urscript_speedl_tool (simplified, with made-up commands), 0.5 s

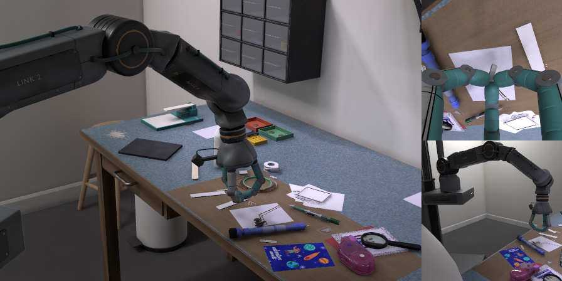R 79 612 1177, 15 99 -8, 38 1 93, 3, tips 0 -11 133, 8 6 133, -7 4 132. Camera 651, 0 37 93, 100 -1 0

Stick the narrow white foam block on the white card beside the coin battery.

speedl(in_tool([-0.050, -0.005, 0.030, 0.02, -0.03, -0.25]), a=5)
rq_move(254)
set_thumb([0.000, 0.000, 0.000])
set_index([0.000, 0.000, 0.000])
set_middle([0.000, 0.000, 0.000])
